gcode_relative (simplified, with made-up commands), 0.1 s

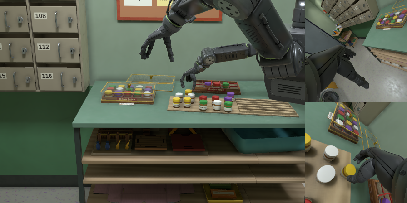R 589 -329 75, 0 0 -100, 100 -7 0, 47, tips 12 9 105, 20 69 105, 5 69 105, -8 34 55, -18 33 50. L 462 236 349, 0 0 -100, -100 0 0, 81, tips 13 10 103, 18 -89 104, 3 -90 105, -11 -90 102, -24 -88 86. Base. Camera -62 1192 581, 47 -82 -34, -87 -50 1

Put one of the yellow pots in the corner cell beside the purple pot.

T1 G91 G1 X0.8 Y-0.1 Z-6.8 A0.0 B0.0 C0.0 S43.6
T1 M100 (thumb) 1.0 2.9 0.0
T1 M100 (index) 0.0 -2.4 0.0
T1 M100 (middle) 0.0 -2.7 0.0
